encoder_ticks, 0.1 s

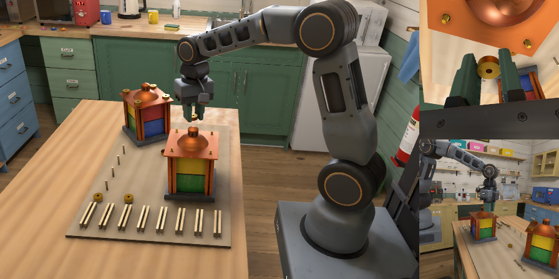R joints 36 17 98 0 65 -155, 420 -263 207, 0 0 -100, 88 48 0, 24. Torso joints 512. Base. Camera 363 598 649, 1 -86 -52, -100 -4 5
2460,2238,3167,2049,2785,289,24,512,0,0,2048

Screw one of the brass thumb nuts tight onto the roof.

2477,2158,3270,2048,2764,212,0,512,0,0,2048
